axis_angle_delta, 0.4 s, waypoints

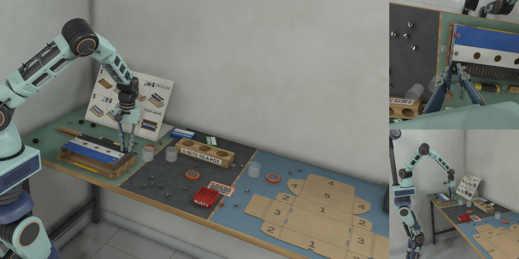R 468 -214 90, -1 0 -100, -38 92 0, 17. Base. Camera -824 -1027 962, 83 33 -45, 41 -91 9

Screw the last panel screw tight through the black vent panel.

position: 0.0 0.0 0.0; rotation: 0.00 -0.01 1.00 49.7
base: 0.0 0.0 0.0
